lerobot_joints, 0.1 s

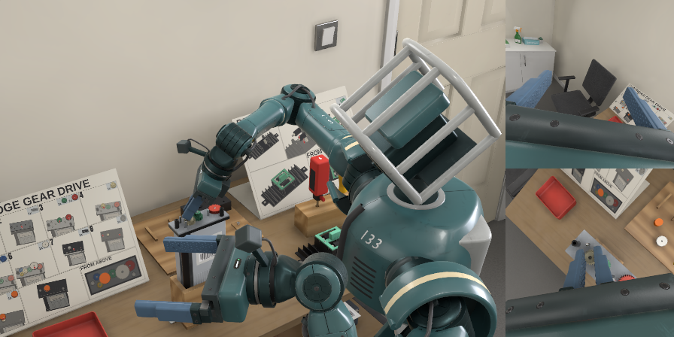R joints 105 72 -90 130 -105 85 66, 433 -290 293, 49 -7 -87, -14 -99 0, 14. L joints 69 59 -9 120 -113 77 29, 474 295 598, 95 -30 -11, -30 -95 7, 110. Torso joints 367. Base. Camera 430 1009 1184, -9 -85 -52, -99 11 0
{"right_j1.pos": 104.7, "right_j2.pos": 72.4, "right_j3.pos": -90.3, "right_j4.pos": 130.2, "right_j5.pos": -105.0, "right_j6.pos": 85.4, "right_j7.pos": 66.0, "right_grip.pos": 13, "left_j1.pos": 68.7, "left_j2.pos": 58.6, "left_j3.pos": -8.9, "left_j4.pos": 119.8, "left_j5.pos": -113.1, "left_j6.pos": 77.2, "left_j7.pos": 29.0, "left_grip.pos": 100, "t1.pos": 366.7, "forward.pos": 0.0, "left.pos": 0.0, "turn_left.pos": 0.0}

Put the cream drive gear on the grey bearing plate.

{"right_j1.pos": 104.7, "right_j2.pos": 72.4, "right_j3.pos": -90.3, "right_j4.pos": 130.2, "right_j5.pos": -104.9, "right_j6.pos": 85.4, "right_j7.pos": 66.0, "right_grip.pos": 22, "left_j1.pos": 68.7, "left_j2.pos": 58.6, "left_j3.pos": -8.9, "left_j4.pos": 119.8, "left_j5.pos": -113.1, "left_j6.pos": 77.2, "left_j7.pos": 29.0, "left_grip.pos": 100, "t1.pos": 366.7, "forward.pos": -0.1, "left.pos": -0.2, "turn_left.pos": 0.0}
